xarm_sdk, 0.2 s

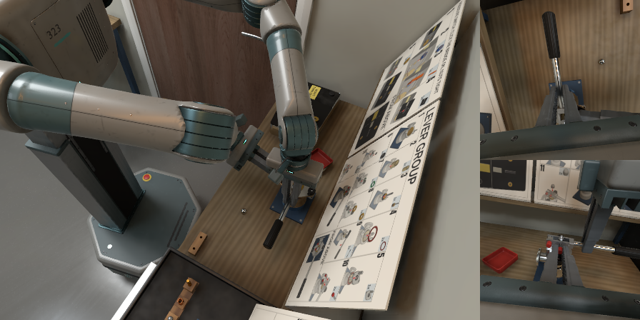R 653 -10 130, 92 -19 -35, -20 -98 0, 10. L 682 -83 128, 9 -9 -99, -97 20 -10, 13. Base. Camera 661 -497 903, -16 54 -83, 96 29 0
right.set_servo_cartesian([652.8, -10.3, 130.0, -179.6, -69.5, -12.0])
right.set_gripper_position(64)
left.set_servo_cartesian([681.6, -82.7, 128.0, -174.0, -3.9, -102.2])
left.set_gripper_position(84)
base.move(0.0, 0.0, 0.0)

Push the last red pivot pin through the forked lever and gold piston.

right.set_servo_cartesian([664.0, -12.7, 129.7, -179.6, -69.5, -12.1])
right.set_gripper_position(2)
left.set_servo_cartesian([681.2, -82.6, 128.1, -174.1, -4.1, -102.0])
left.set_gripper_position(0)
